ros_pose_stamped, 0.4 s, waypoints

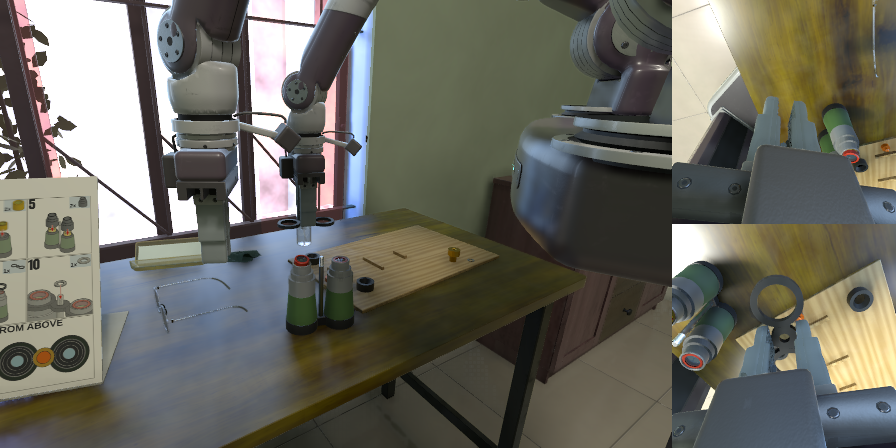R 500 -100 156, -1 0 -100, 70 -72 -1, 22. L 455 172 199, 0 1 -100, 56 -83 -1, 12. Base. Camera 133 481 382, 44 -84 -33, -88 -47 3
right_pose: {position: {x: 0.5001, y: -0.1005, z: 0.1562}, orientation: {x: -0.927, y: -0.376, z: 0.006, w: 0.003}}
right_gripper: {position: 0.0225}
left_pose: {position: {x: 0.4550, y: 0.1721, z: 0.1994}, orientation: {x: -0.956, y: -0.293, z: 0.001, w: 0.004}}
left_gripper: {position: 0.0121}
base: {forward: 0.0000, left: 0.0000, turn_left: 0.000}

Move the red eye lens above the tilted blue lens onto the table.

right_pose: {position: {x: 0.5281, y: -0.1299, z: 0.1588}, orientation: {x: -0.927, y: -0.375, z: 0.004, w: -0.001}}
right_gripper: {position: 0.0000}
left_pose: {position: {x: 0.4463, y: 0.0767, z: 0.1780}, orientation: {x: -0.911, y: -0.413, z: 0.002, w: -0.001}}
base: {forward: 0.0000, left: -0.0001, turn_left: 0.000}
